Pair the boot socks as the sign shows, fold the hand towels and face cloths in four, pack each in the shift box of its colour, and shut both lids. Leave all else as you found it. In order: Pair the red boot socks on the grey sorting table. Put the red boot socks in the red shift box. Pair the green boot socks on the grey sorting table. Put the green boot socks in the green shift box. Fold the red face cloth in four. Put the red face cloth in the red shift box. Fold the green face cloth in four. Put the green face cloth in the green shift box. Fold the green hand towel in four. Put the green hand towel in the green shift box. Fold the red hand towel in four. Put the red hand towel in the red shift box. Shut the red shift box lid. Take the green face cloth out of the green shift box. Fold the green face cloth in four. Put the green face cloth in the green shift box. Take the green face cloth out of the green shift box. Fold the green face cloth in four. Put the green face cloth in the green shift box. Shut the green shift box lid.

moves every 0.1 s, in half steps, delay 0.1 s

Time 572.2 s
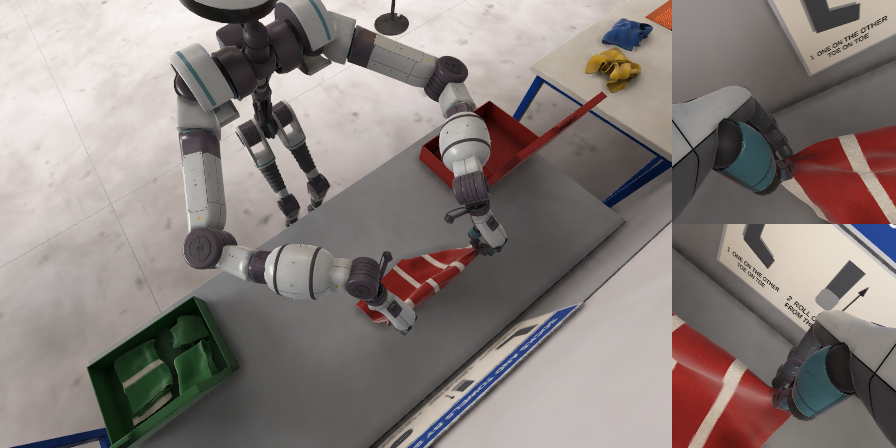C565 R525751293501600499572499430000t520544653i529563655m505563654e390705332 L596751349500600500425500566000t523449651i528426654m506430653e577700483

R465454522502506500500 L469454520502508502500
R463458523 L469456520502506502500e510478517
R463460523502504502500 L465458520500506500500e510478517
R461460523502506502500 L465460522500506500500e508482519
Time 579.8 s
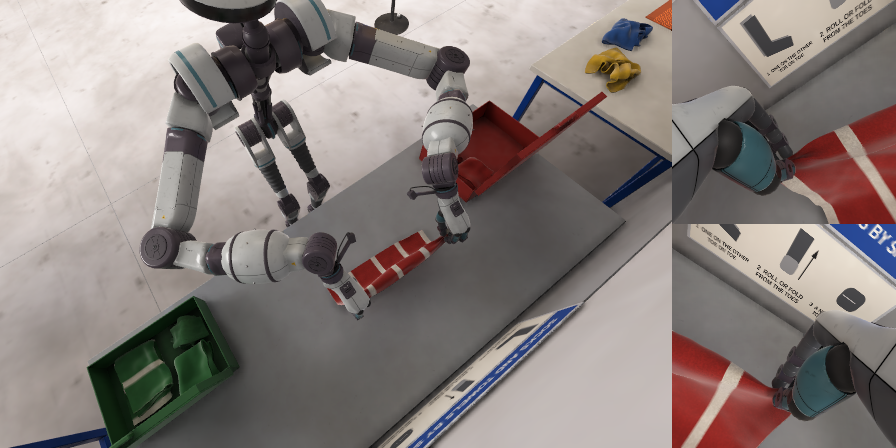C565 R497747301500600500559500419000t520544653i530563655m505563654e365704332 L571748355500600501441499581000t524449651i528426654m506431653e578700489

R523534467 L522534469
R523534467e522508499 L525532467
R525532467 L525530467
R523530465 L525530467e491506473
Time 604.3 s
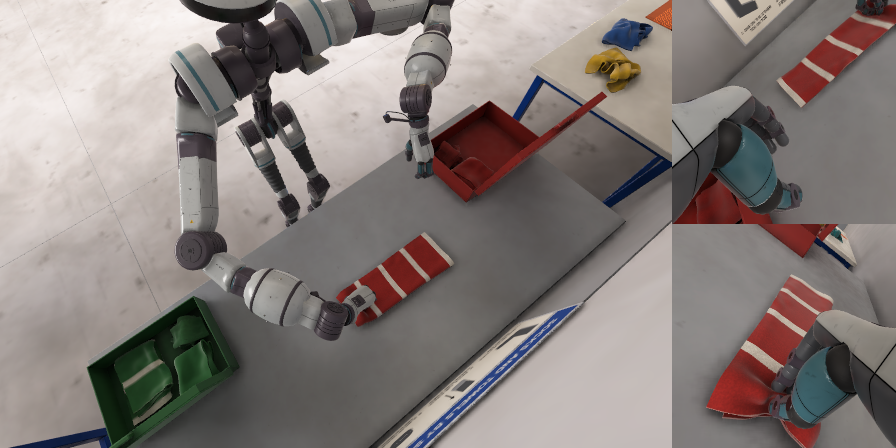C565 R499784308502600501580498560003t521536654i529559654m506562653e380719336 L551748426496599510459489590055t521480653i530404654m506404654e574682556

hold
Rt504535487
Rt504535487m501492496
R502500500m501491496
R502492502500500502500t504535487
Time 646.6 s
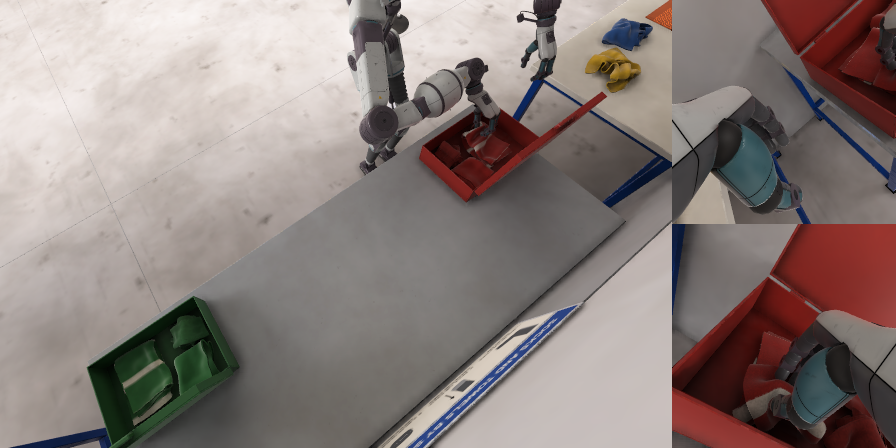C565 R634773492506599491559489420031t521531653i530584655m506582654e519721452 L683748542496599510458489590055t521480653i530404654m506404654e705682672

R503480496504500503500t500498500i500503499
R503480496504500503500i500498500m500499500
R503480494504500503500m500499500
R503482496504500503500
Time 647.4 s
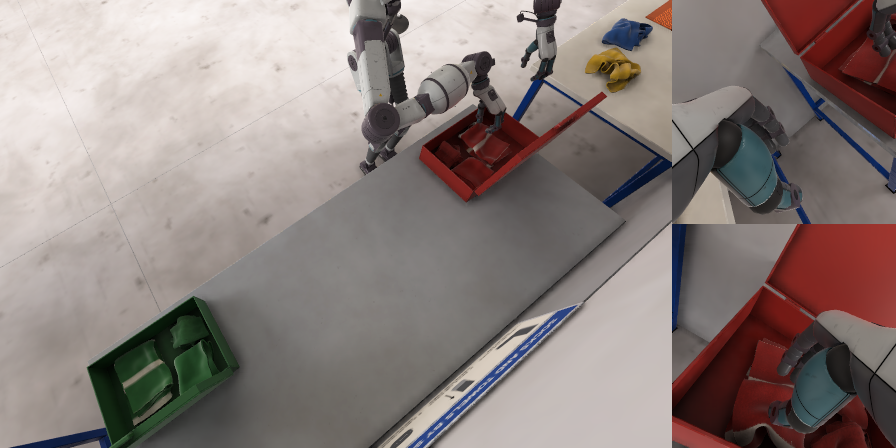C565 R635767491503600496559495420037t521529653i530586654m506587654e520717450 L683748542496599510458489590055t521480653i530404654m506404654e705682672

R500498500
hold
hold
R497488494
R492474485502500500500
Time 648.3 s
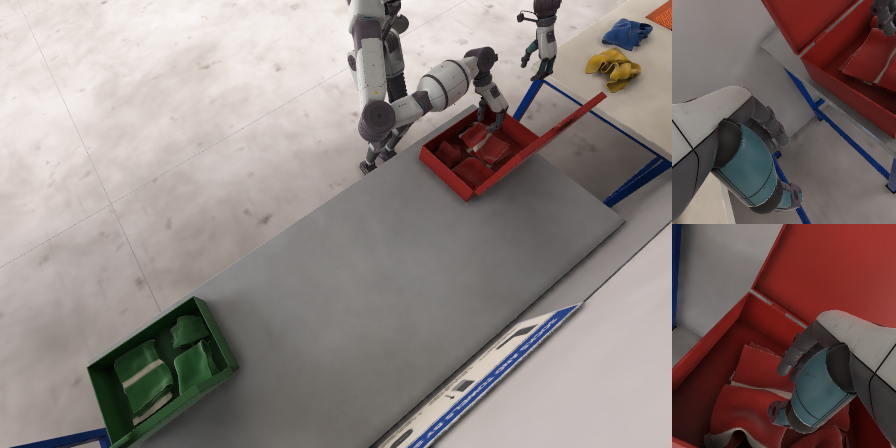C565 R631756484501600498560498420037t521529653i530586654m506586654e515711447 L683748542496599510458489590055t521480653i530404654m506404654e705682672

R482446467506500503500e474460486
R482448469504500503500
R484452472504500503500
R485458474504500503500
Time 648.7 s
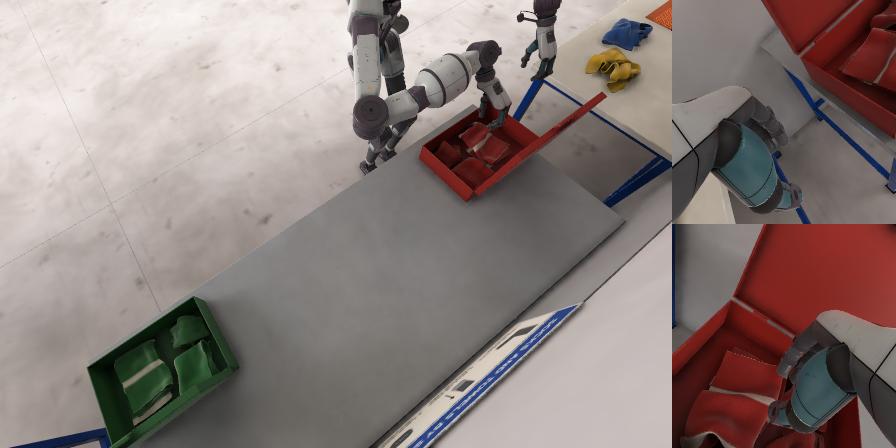C565 R628745478499600501560502420037t521529653i530586654m506586654e509703445 L683748542496599510458489590055t521480653i530404654m506404654e705682672

R488470480
R494478487502500502500
R497488494
hold
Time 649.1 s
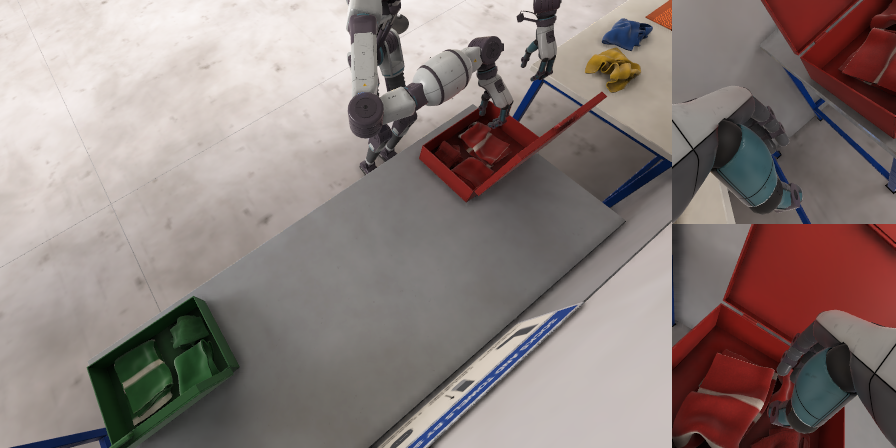C565 R626740475498600503560504420037t521529653i530586654m506586654e507700444 L683748542496599510458489590055t521480653i530404654m506404654e705682672

hold
R505508505t500502500m500498500
R509516511502500502500t500505500i500497500m500495500
R514526516504500503500
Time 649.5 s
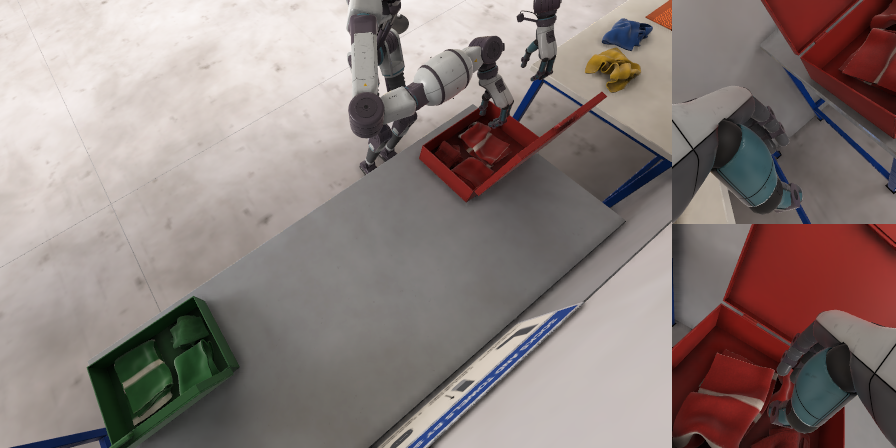C565 R627741476497600504559504420034t522531653i530586654m506585654e509701444 L683748542496599510458489590055t521480653i530404654m506404654e705682672

R518530518504500503500t500505500i500497500m500495500e524512503
R517534520504500503500t500504500i500497500m500495500e526512503
R515534520504500503500t500504500i500497500m500495500
R515536520506500503500t500504500i500497500m500495500
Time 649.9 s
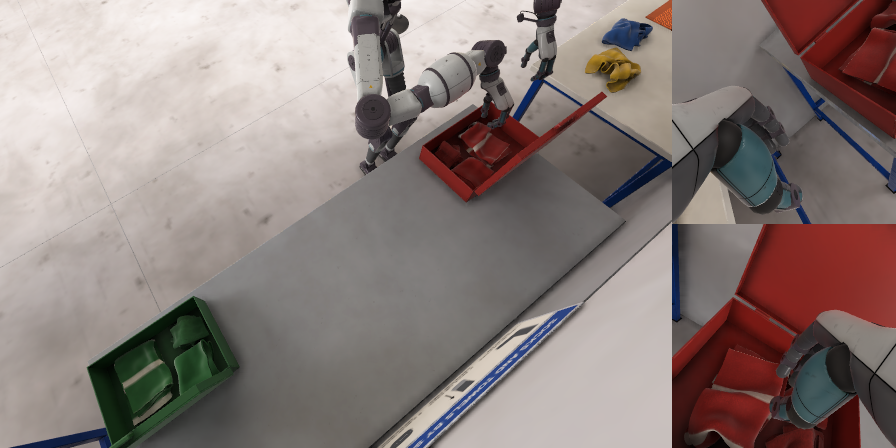C565 R630748480495600506559508420023t522536653i530582654m506578655e514704445 L683748542496599510458489590055t521480653i530404654m506404654e705682672

R514536520505500505500t500504500i500497500m500495500
R512536518t500504500i500497500m500495500
R512538516504500503500t500504500i500497500m500495500
R510538515506502503500t500504500i500496500m500495500
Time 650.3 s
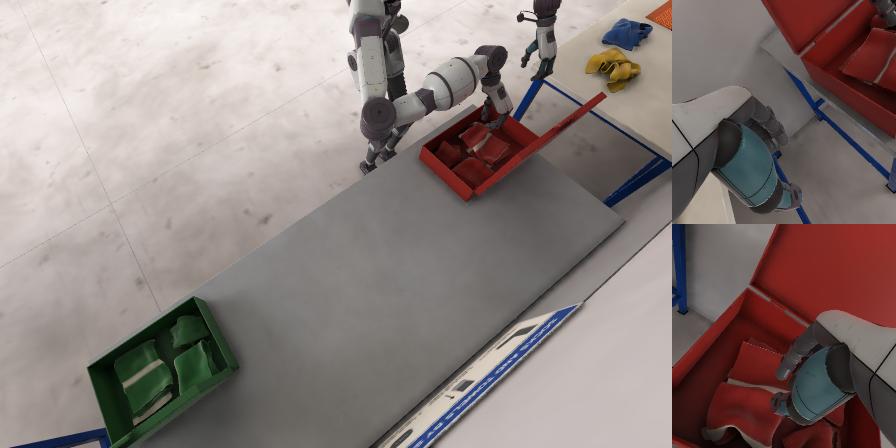C565 R633757485492599510559513420012t522542653i530578654m506572655e518709447 L683748542496599510458489590055t521480653i530404654m506404654e705682672

R508540515506500503500t499504500m500495500
R508540513504500503500t499504500i500496500m500495500e511514508
R506540513504500503500t500504500i500496500m500495500
R504540513504500503500t500505500i500496500
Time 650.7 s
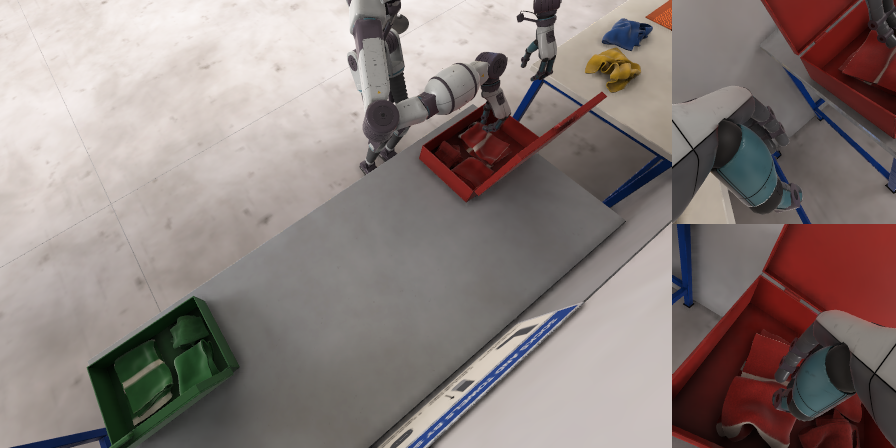C565 R635764487490599513558517420004t521546653i530574654m506566655e520713449 L683748542496599510458489590055t521480653i530404654m506404654e705682672

R502542512504500503500t500505500i500496500
R503536508504500503500t500505500i500496500
R503532506t500503500i500496500
R501524504502500500500i500496500
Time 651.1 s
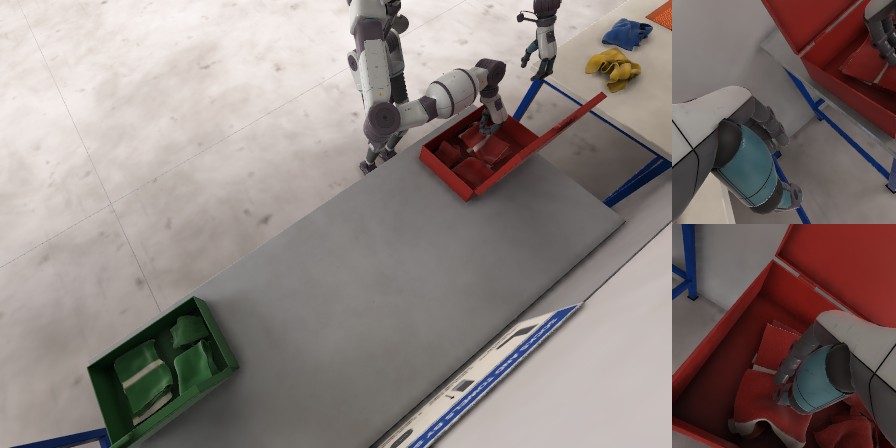C565 R635773490488598516558520421000t522551653i530569655m506564655e521718451 L683748542496599510458489590055t521480653i530404654m506404654e705682672

R499518504502500500500i500496500
Rt500504500i500495500m500496500
Rt500505500i500494500
Ri500494499
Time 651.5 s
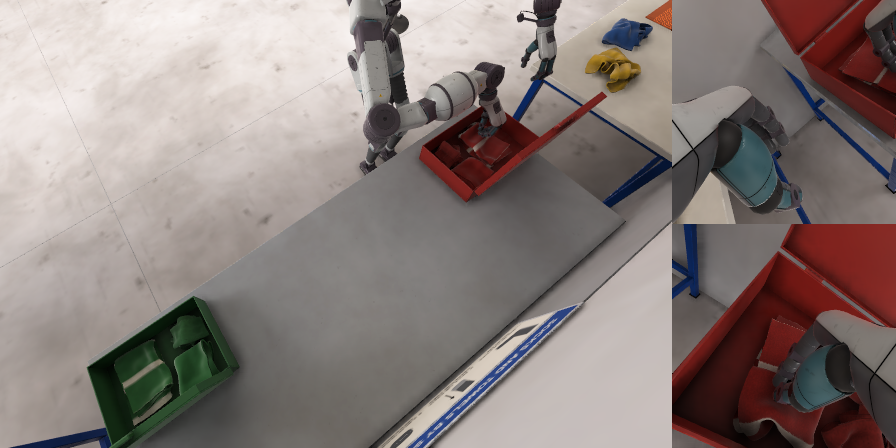C565 R635775490488598517558521421000t521551654i530566656m506562655e521719451 L683748542496599510458489590055t521480653i530404654m506404654e705682672

Rt501514495i499490496m500495497
R500502500t503527489i499482492m501491495
R500504500t504536484i498477490m501489494
R500508502e502496498
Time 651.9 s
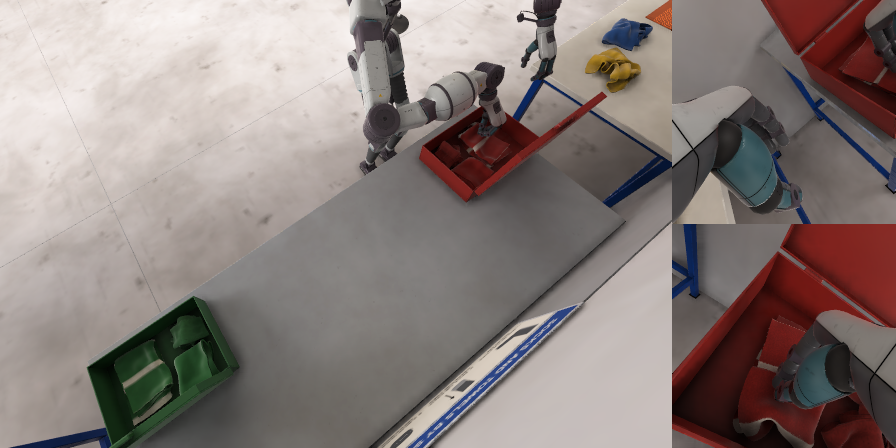C565 R635775490488598517558521421000t521554653i532564655m506559654e521719451 L683748542496599510458489590055t521480653i530404654m506404654e705682672

R500510502
R500510502t504532485
R499512504
R497512504
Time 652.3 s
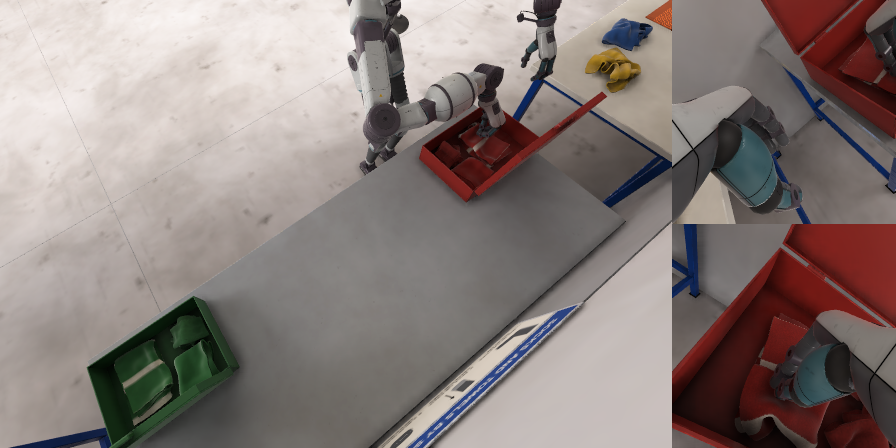C565 R635777491488598517558521421000t521555653i533563655m505559653e521719451 L683748542496599510458489590055t521480653i530404654m506404654e705682672

R497512504
R497510504
R497510506
R495510505
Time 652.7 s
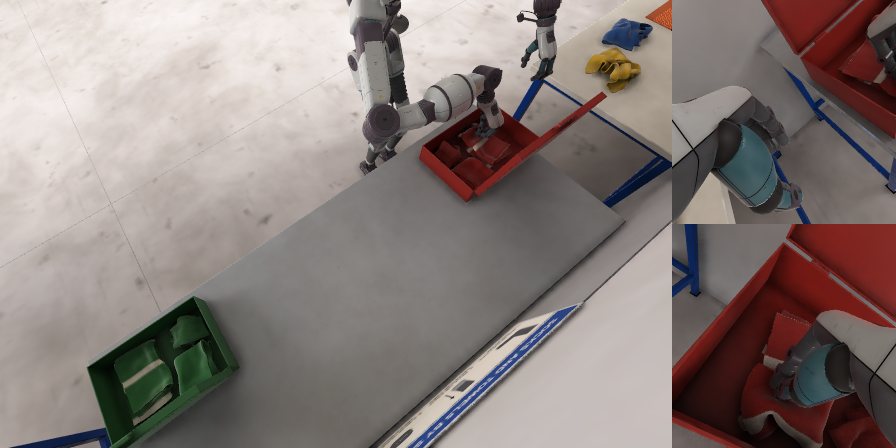C565 R634779492488598517558521421000t521555653i533563655m505559653e521721452 L683748542496599510458489590055t521480653i530404654m506404654e705682672

R495510507502500502500
R493510507
R493510507
R500500500
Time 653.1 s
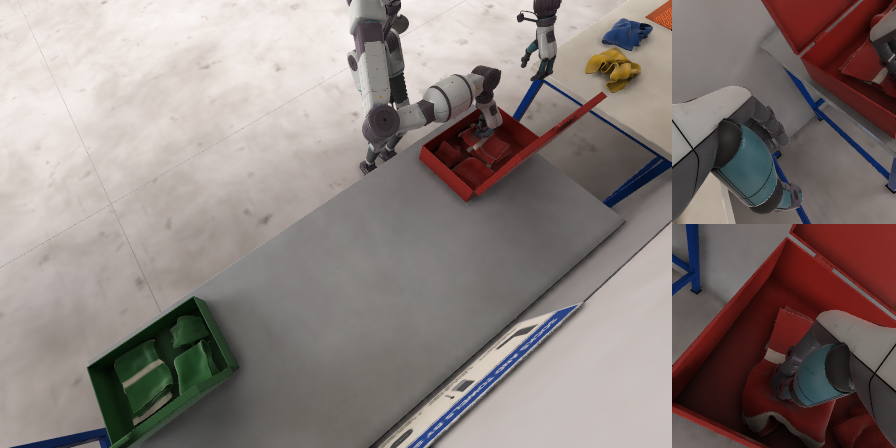C565 R633780493487598517558521421000t521556653i533564655m505559653e520721452 L683748542496599510458489590055t521480653i530404654m506404654e705682672

hold
hold
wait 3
R500500500
R500488498t504524489i496484493m501496497
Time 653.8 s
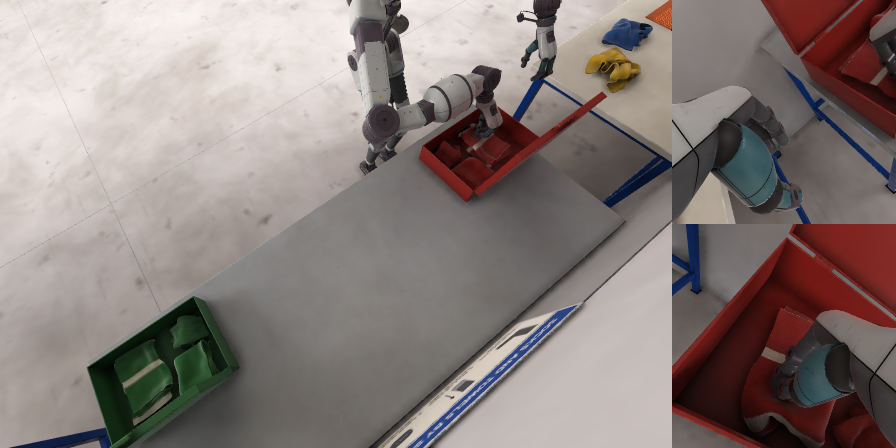C565 R634780493487598517558522421000t521556653i533564655m505558653e521721452 L683748542496599510458489590055t521480653i530404654m506404654e705682672

R500474498t501500498i497501498m500510501
R497458496t501482500i498522501m500524501
R495446493500500498500t501472500i499521499m500533503
R489442489498500498500i500521500m500522501e490468485
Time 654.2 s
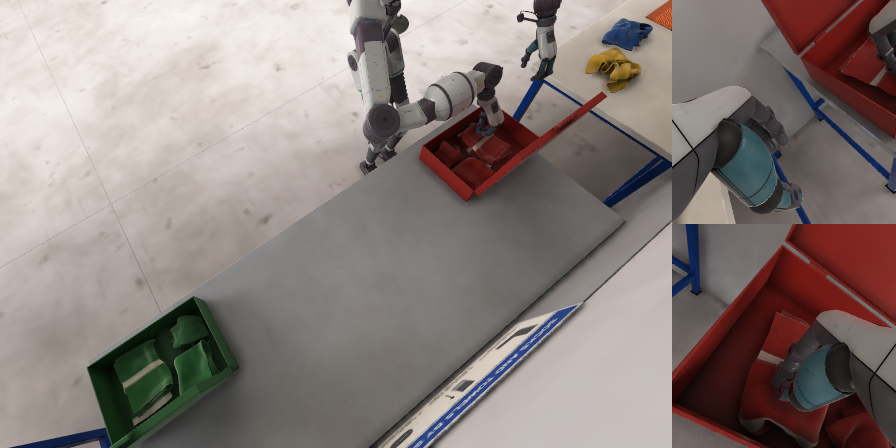C565 R633772491488598517558521421016t522542653i531579656m505579655e520718451 L683748542496599510458489590055t521480653i530404654m506404654e705682672

R481446487496500497500t500483500i499512499m501511500e484466484
R476448483496500497500i499506500
R472450480496500497500
R471452478496498497500
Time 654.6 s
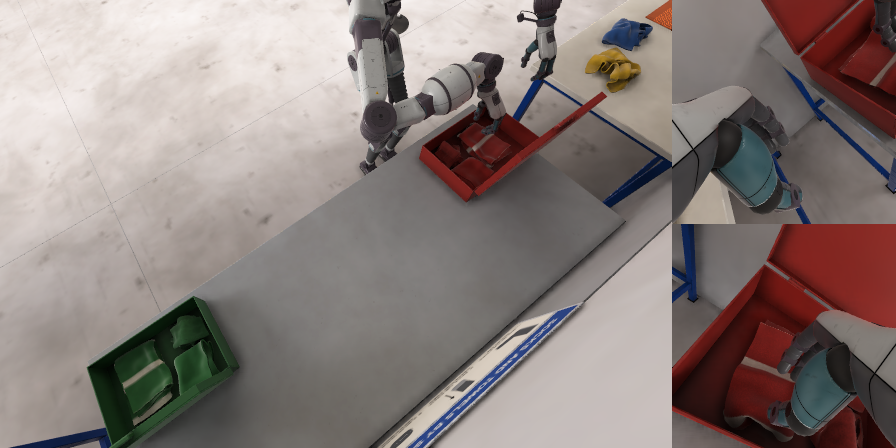C565 R629762488490598515558518421043t522526653i530590655m506590655e515712448 L683748542496599510458489590055t521480653i530404654m506404654e705682672

R467458477496498497500
R465462475496500497500
R463464471496500497500e455470492
R462466469494500497500e450468493
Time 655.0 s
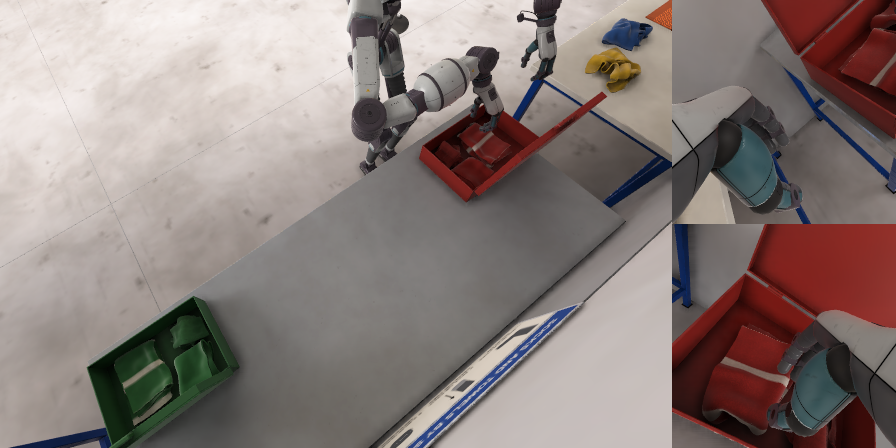C565 R622753483492599512559514420044t522526653i530590655m506590655e505706446 L683748542496599510458489590055t521480653i530404654m506404654e705682672

R462468465494500497500e448472497
R463472463494500497500e446476499
R465476459496500497500e445476501
R467478457496500497500
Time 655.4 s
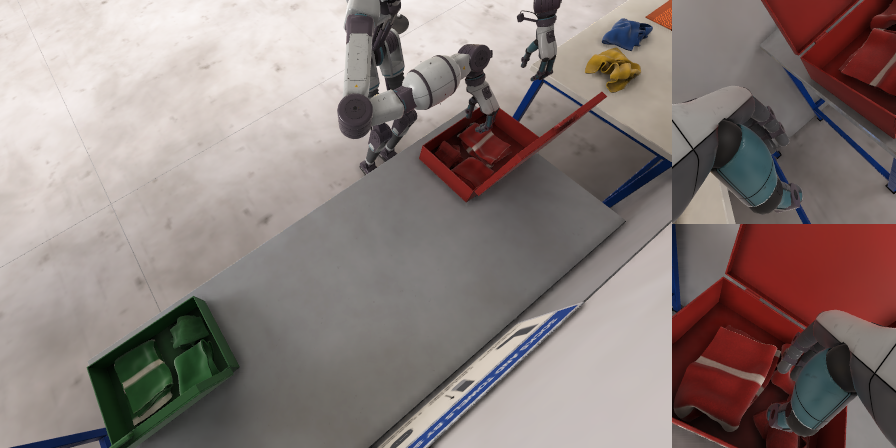C565 R614746475495600507559509420044t522526653i530590655m506590655e494701445 L683748542496599510458489590055t521480653i530404654m506404654e705682672

R468478455494500497500
R468482453494500497500
R468484451495500495500
R468488449
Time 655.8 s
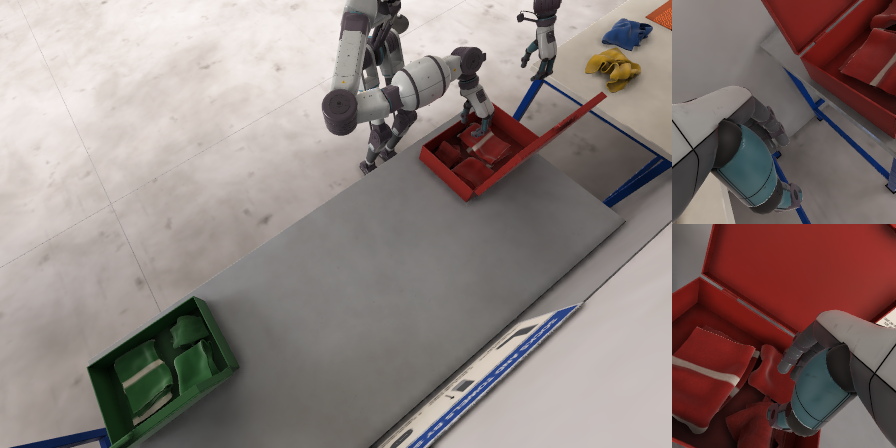C565 R608742465497600504560505420044t522526653i530590655m506590655e482697447 L683748542496599510458489590055t521480653i530404654m506404654e705682672

R470490450496502497500e448478509
R474494454496500497500
R477496461496500497500
R482498471496500497500
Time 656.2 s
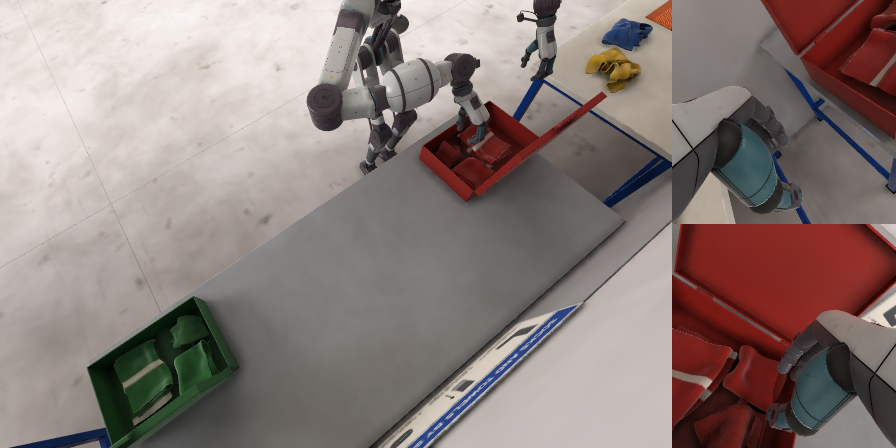C565 R602740455499600501560502420044t522526653i530590655m506590655e472693449 L683748542496599510458489590055t521480653i530404654m506404654e705682672

R488498480
R493500489
hold
hold
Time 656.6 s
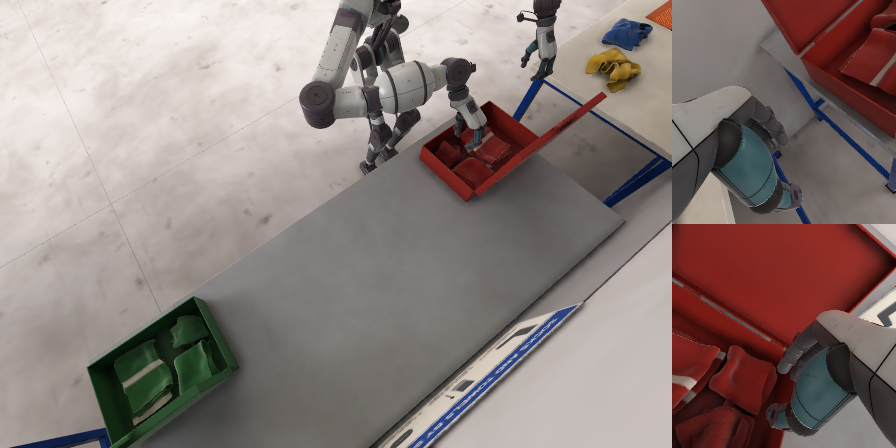C565 R599740451500600500560500420044t522526653i530590655m506590655e469692450 L683748542496599510458489590055t521480653i530404654m506404654e705682672

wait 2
B499500500
B491500499
B476501498
B460501497
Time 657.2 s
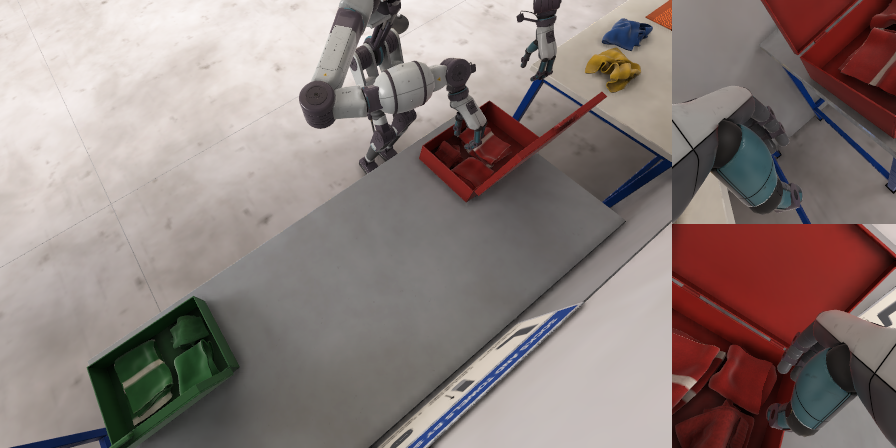C565 R599741452500600500559501420044t522526653i530590655m506590655e466692454 L682749542496599510458489590055t521480653i530404654m506404654e702682675

B450502497
B448502497
B455501497
B468501498
